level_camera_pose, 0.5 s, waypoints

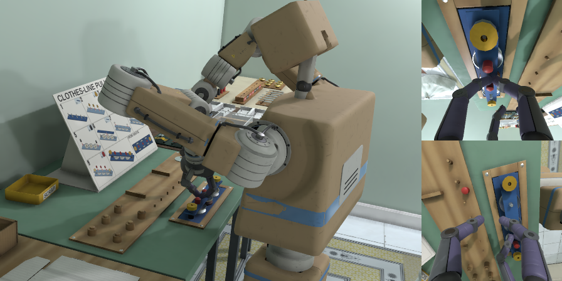R 10 559 1365, 0 100 0, 84 1 -54, 26, tips 0 -22 146, 0 21 146. L 25 594 1276, 13 90 42, -95 -1 31, 0, tips 0 8 143, 0 -6 144. Base. Camera 635, 3 32 95, 100 -9 0
R502640591500600500584501446026t500500500i500500500 L506648569513590542405499531000t500500500i500500500 B500500500

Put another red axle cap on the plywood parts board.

R509641575500600500583500445026i500501500 L507651568513591540405500532000t500499501i500502500
